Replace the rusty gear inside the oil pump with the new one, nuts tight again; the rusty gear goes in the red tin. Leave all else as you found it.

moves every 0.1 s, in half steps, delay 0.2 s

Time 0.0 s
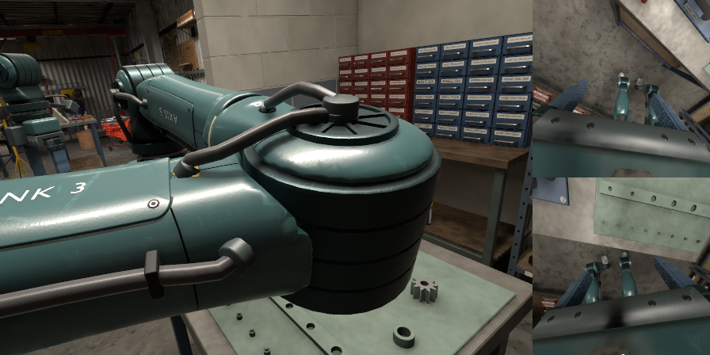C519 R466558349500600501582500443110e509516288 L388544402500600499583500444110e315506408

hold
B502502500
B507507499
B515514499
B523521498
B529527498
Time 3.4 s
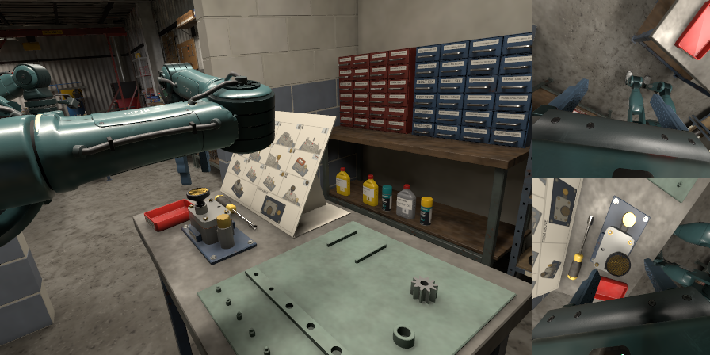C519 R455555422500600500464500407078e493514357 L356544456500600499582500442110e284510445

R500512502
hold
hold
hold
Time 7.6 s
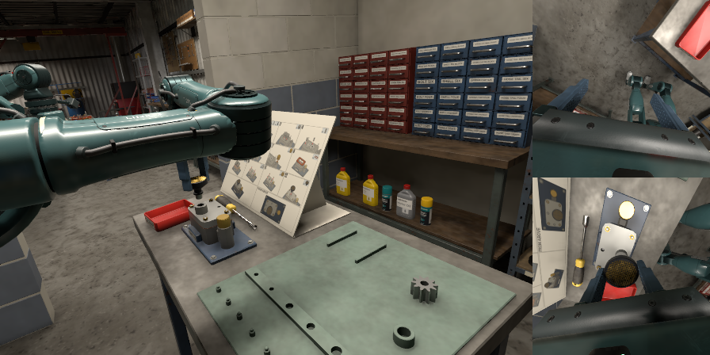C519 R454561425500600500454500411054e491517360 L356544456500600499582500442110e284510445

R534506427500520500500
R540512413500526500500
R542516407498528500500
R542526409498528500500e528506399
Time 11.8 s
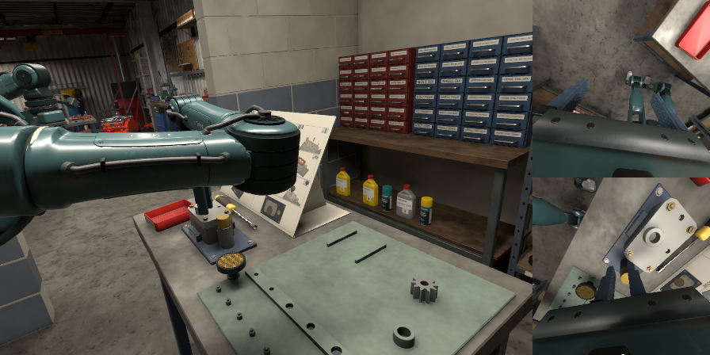C519 R460570409500600500521500598022e499524343 L356544456500600499582500442110e284510445

R496512508500518500500
hold
hold
hold
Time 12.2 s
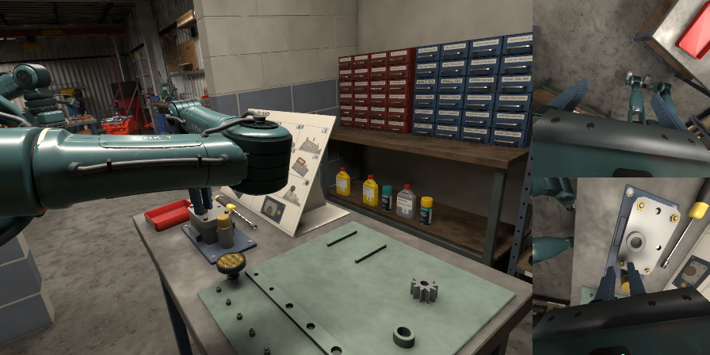C519 R458573413500600500547500588022e496526348 L356544456500600499582500442110e284510445

R500506500500500500496
R500512500
R500518500500498500500
R500520500
R500516500
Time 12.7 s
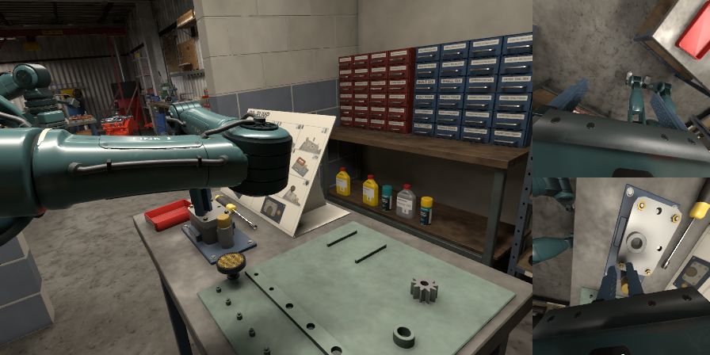C519 R458574413500600500547500588018e496526348 L356544456500600499582500442110e284510445

R500510500
hold
R500502500
hold
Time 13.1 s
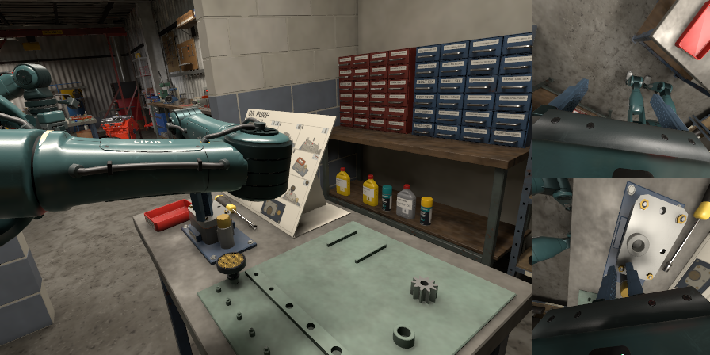C519 R458577413500600500546500589018e496528348 L356544456500600499582500442110e284510445

hold
R500500500502500500482
hold
R500500500500500500500
hold
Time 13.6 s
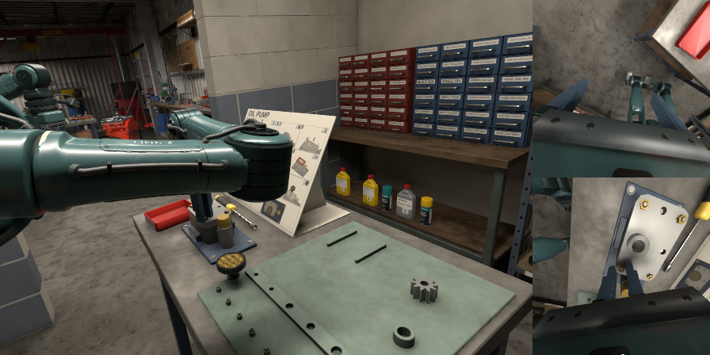C519 R458577413500600501546499589013e496528348 L356544456500600499582500442110e284510445

hold
hold
R500500500500474500500
R500500500500426500500
R500500500500390500500
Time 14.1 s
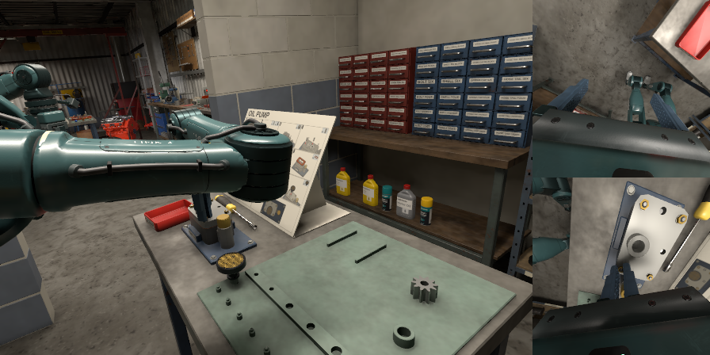C519 R458577413500600501546499589009e496528348 L356544456500600499582500442110e284510445

R500500500500378500500
R500500500500376500500
R500500500500376500500
R500500500500376500500e502484502
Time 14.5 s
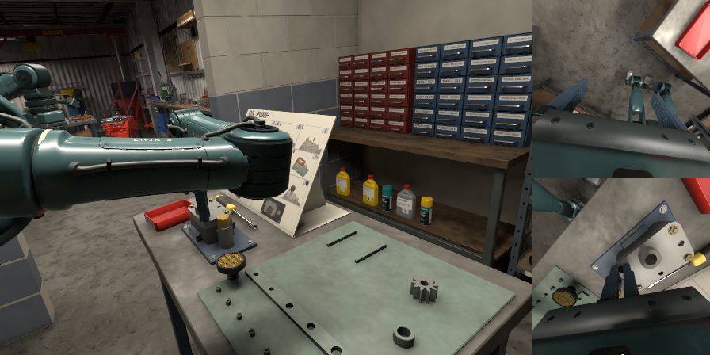C519 R458577413500600501481499598009e496527348 L356544456500600499582500442110e284510445

R500500500500376498500
R500500500500376500500
R500500500500376500500
R500500500500376500500
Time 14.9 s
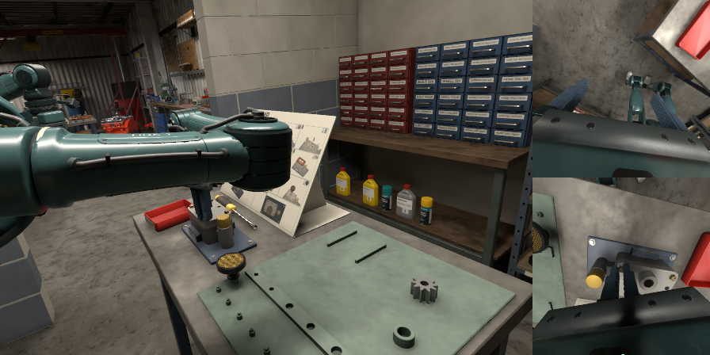C519 R458577413500600501411500546009e497524348 L356544456500600499582500442110e284510445

R500500500500376500500
R500500500500376500500
R500500500500376500500
R500500500500376500500
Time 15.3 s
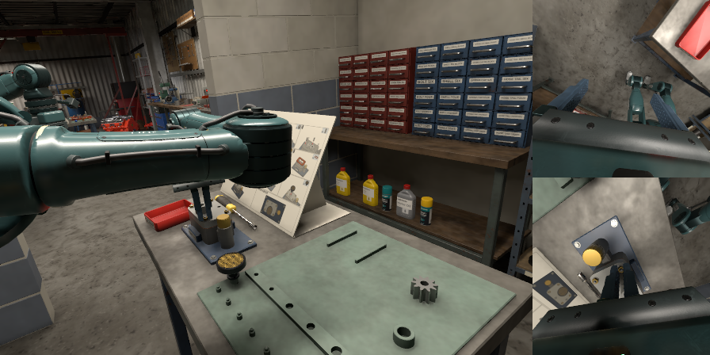C519 R458577413500600501409500459009e497523348 L356544456500600499582500442110e284510445

R500498500500376500500e500486502
R500498500500378500500
R500498500500378500500
R500498500500376500500
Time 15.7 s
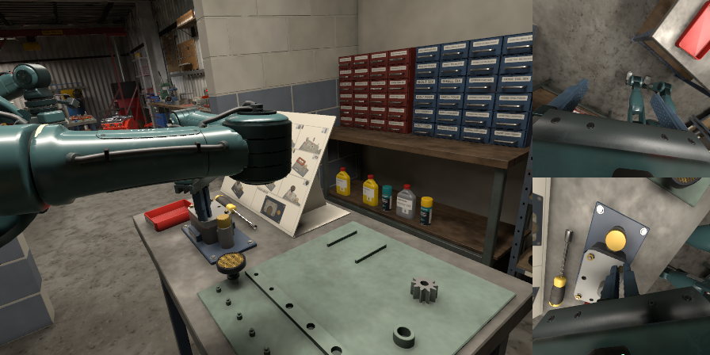C519 R458577413500600501475501403009e497522348 L356544456500600499582500442110e284510445

R500498500500376500500
R500498500500376500500
R500498500500376500500
R500498500500384498500
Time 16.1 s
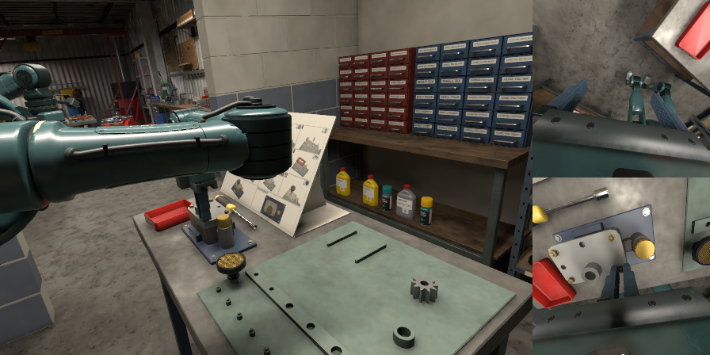C519 R458577413500600501560501420009e497521348 L356544456500600499582500442110e284510445

R500498500500400498500
R500498500500430500510
R500500500500466500508
hold
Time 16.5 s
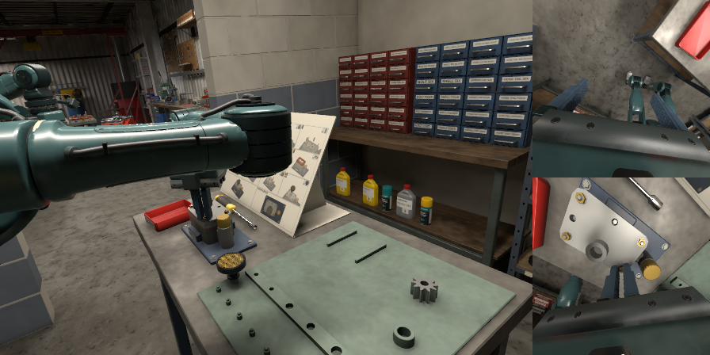C519 R458577413500600501599500489009e497520348 L356544456500600499582500442110e284510445

hold
R500500500500528500500e502494498
R500500500500574500500
R500500500500610500500
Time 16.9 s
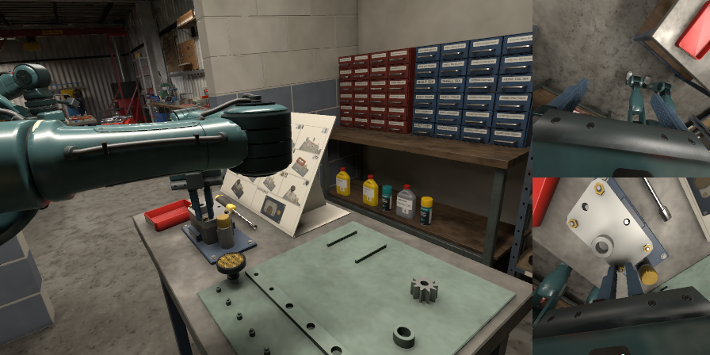C519 R458577413500600501600500504017e497520348 L356544456500600499582500442110e284510445

R500500500500622500500
R500500500500624500500
R500500500500624500500
R500500500500624500500
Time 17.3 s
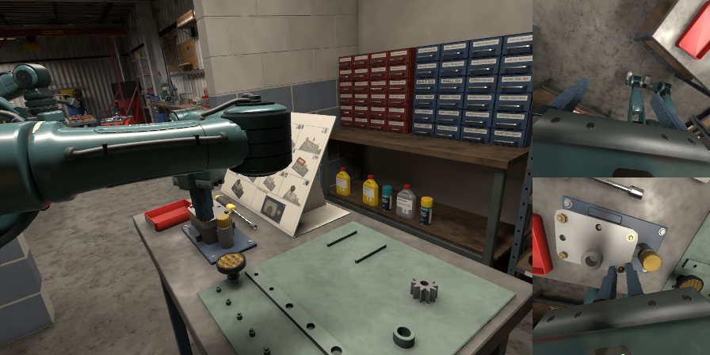C519 R458577413500600501581500441017e497520348 L356544456500600499582500442110e284510445

R500500498500624500500
R500500500502624500500
R500500500502624500500e502500496
R500500500500624502500
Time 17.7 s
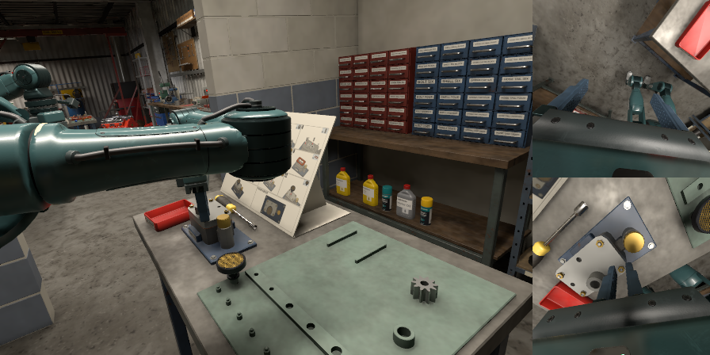C519 R458577413500600500504500400017e497521348 L356544456500600499582500442110e285510445

R500500500500624502500
R500500500500624500500
R500500500500624500500
R500500500500624500500
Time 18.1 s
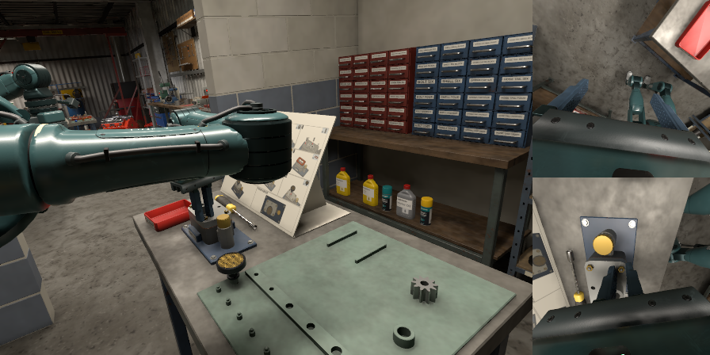C519 R458577413500600501424500435017e497522348 L356544456500600499582500442110e284510445

R500500500500624500500
R500500500500624500500
R498500500500622500500
R500500500500624500500
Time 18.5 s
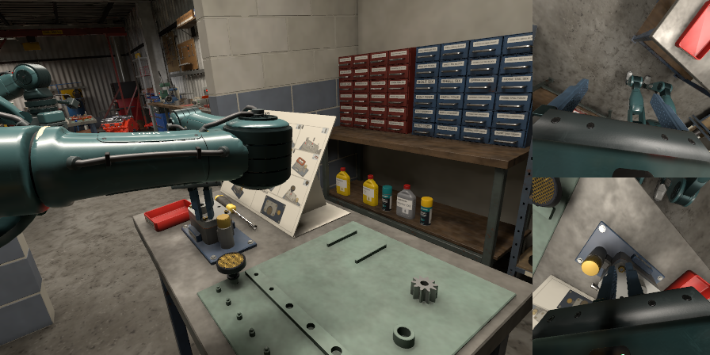C519 R458577413500600501402500519017e497524348 L356544456500600499582500442110e284510445

R500500500500624500500
R500500500500624500500e500500500
R500500500500624500500
R500500500500614500500
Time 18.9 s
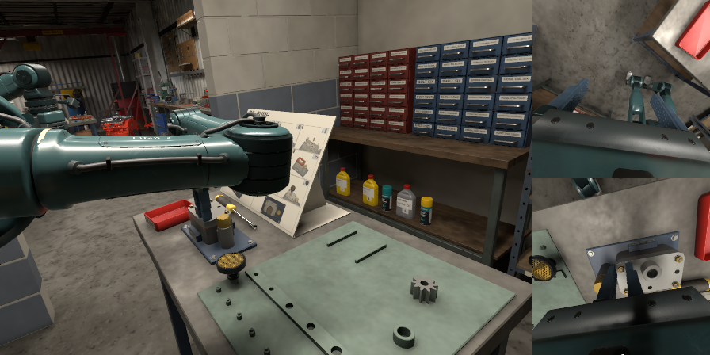C519 R458577413500600501453499588017e497526348 L356544456500600499582500442110e284510445

R500502500500598500500
R500500500500570500500
R500500500500534500500
hold
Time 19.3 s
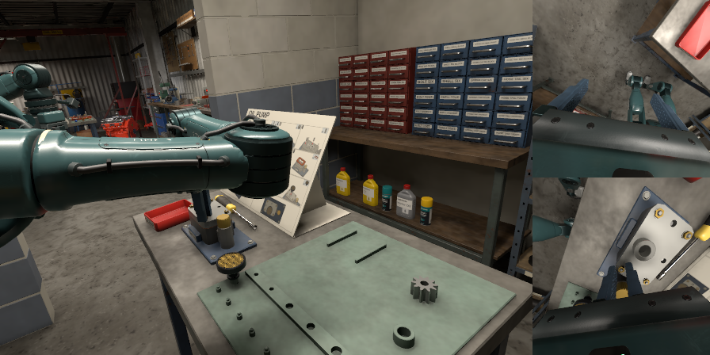C519 R458577413500600501532499595017e496527348 L356544456500600499582500442110e284510445

hold
R500500500500500500483
hold
hold
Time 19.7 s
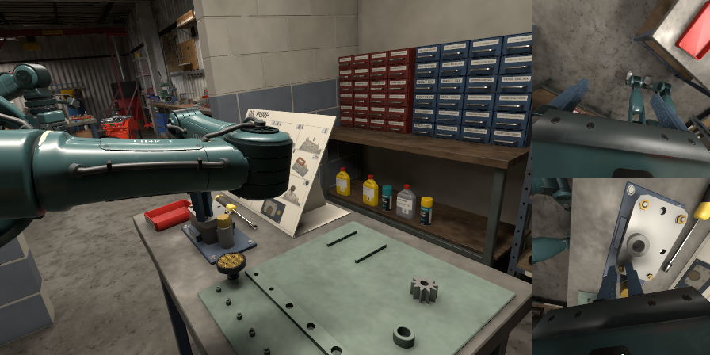C519 R458577413500600501546499589017e496527348 L356544456500600499582500442110e284510445

hold
R500500500500492500500
R500500500500450500500
R500500500500404500500
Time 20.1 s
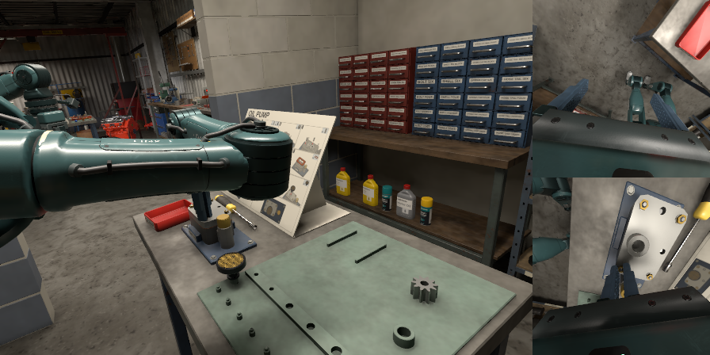C519 R458577413500600501546499589009e496527348 L356544456500600499582500442110e284510445

R500500500500382500500
R500500500500378500500
R500500500500376500500
R500500500500376500500
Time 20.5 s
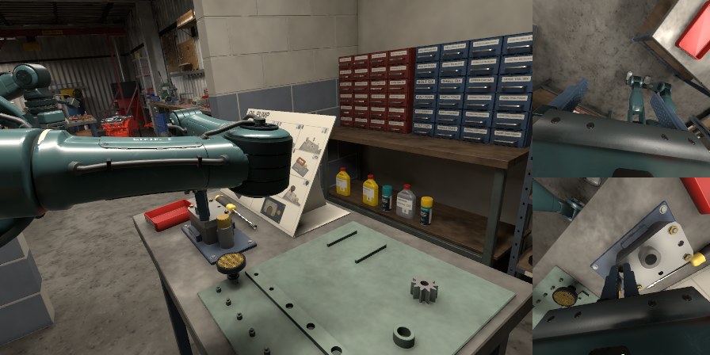C519 R458577413500600501481499598009e497526348 L356544456500600499582500442110e284510445

R500500500500376500500
R500500500500376500500e502486500
R500500500500376500500
R500500500500376500500
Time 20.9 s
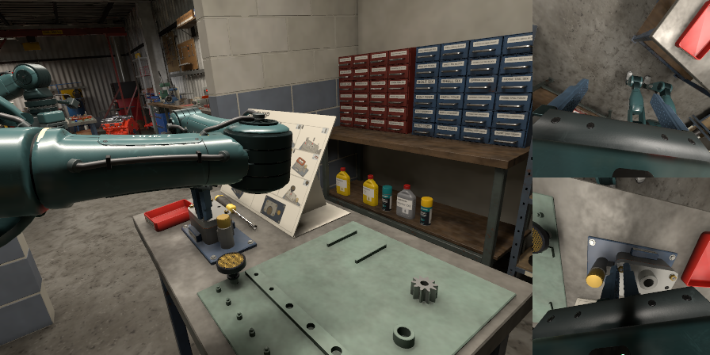C519 R458577413500600501411499546009e497525348 L356544456500600499582500442110e284510445

R500500500500376500500
R500500500500376500500
R500500500500376500500
R500500500500376500500
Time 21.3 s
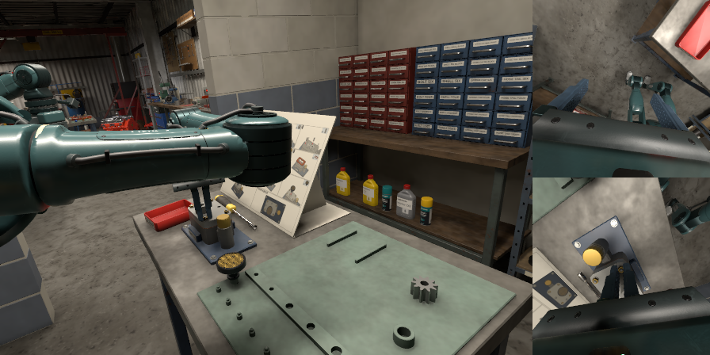C519 R458577413500600500409500459009e497523348 L356544456500600499582500442110e284510445

R500500500500376500500
R500500500500376500500e500488502
R500500500500376500500
R500500500500376500500
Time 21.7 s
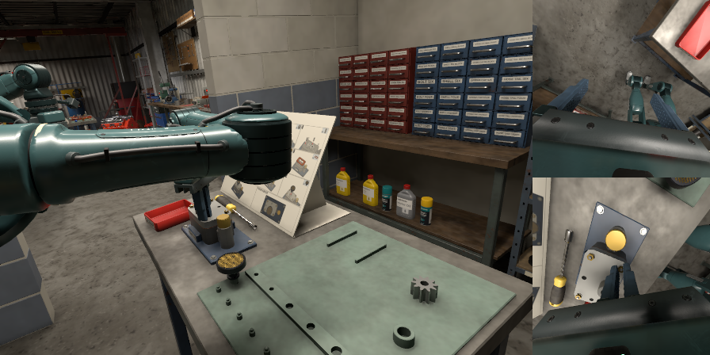C519 R458577413500600501475501403009e497522348 L356544456500600499582500442110e284510445

R500500500500376500500
R500500500500378500500
R500500500500376500500
R500500500500378500500
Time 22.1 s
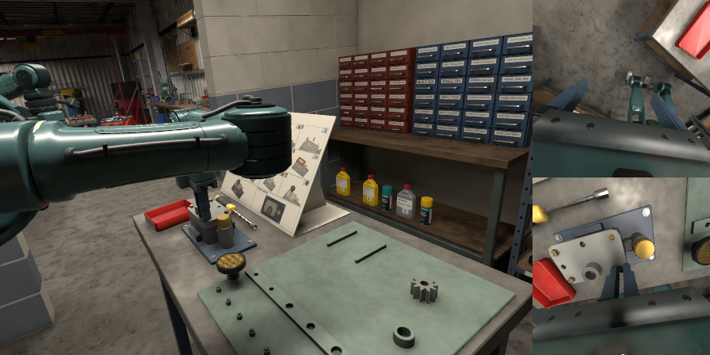C519 R458577413500600501560501420009e497520348 L356544456500600499582500442110e284510445

R500500500500392500500
R500500500500414500510
R500500500500450500508
R500500500500480500500
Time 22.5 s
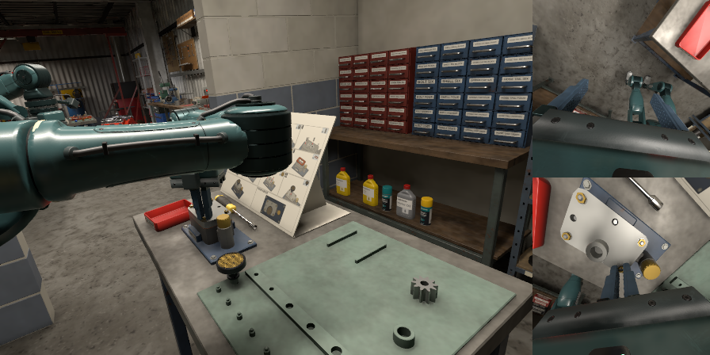C519 R458577413500600501599500489009e497520348 L356544456500600499582500442110e284510445

hold
R500500500500508500500
R500500500500552500500e500492502
R500500500500596500500
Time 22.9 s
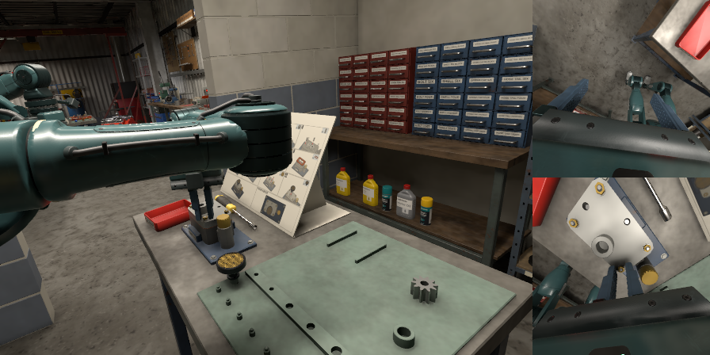C519 R458577413500600501600500504017e497520348 L356544456500600499582500442110e284510445

R500500500500618500500
R500500500500624500500
R500502500500624500500
R500500500500624500500
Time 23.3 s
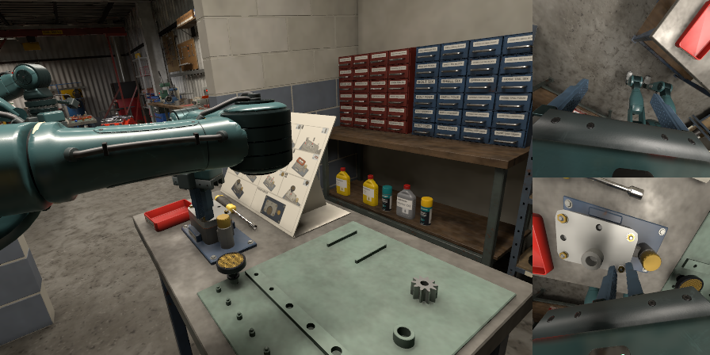C519 R458577413500600501581501441017e497519348 L356544456500600499582500442110e285510445

R500500500500624500500
R500500500500624500500
R500500500500624500500
R500500500500624500500
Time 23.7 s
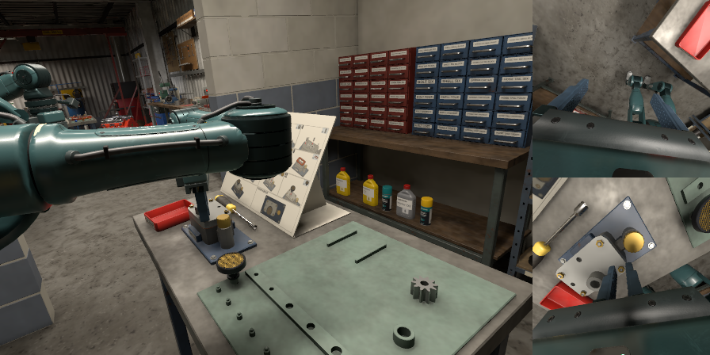C519 R458577413500600501503501400017e497521348 L356544456500600499582500442110e285510445

R500500500502624500500
R500500500502622500500
R500500500500622500500
R500500500500624500500
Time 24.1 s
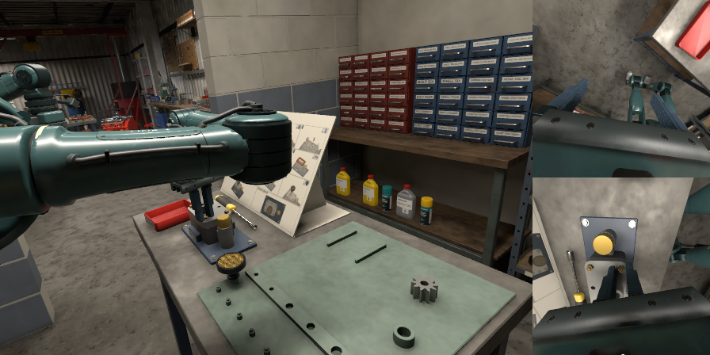C519 R458577413500600501424501435017e497522348 L356544456500600499582500442110e285510445

R500500500500624500500
R500500500500624500500
R500500500500624500500e500502498
R500500500500624500500
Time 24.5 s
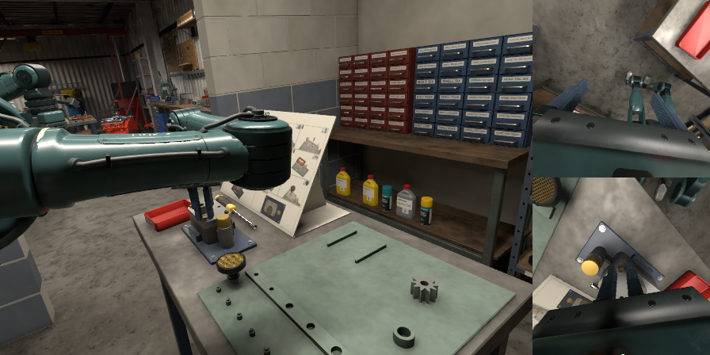C519 R458577413500600501402500518017e497524348 L356544456500600499582500442110e285510445

R500500500500624500500
R500502500500624500500
R500500500500624500500
R500500500500620500500
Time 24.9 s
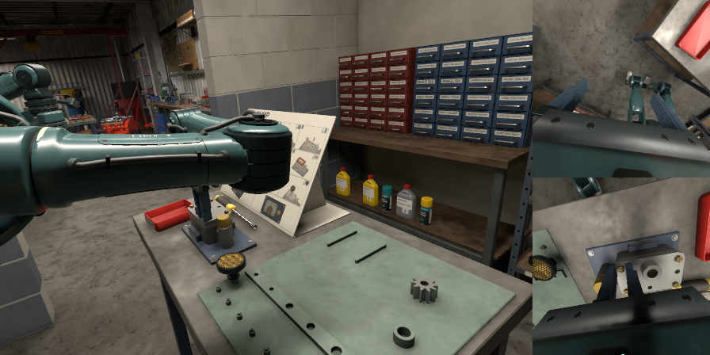C519 R458577413500600501453499588017e497525348 L356544456500600499582500442110e284510445

R500500500500608500500
R500500500500586500500
R500500500500550500500
R498500500500520500500
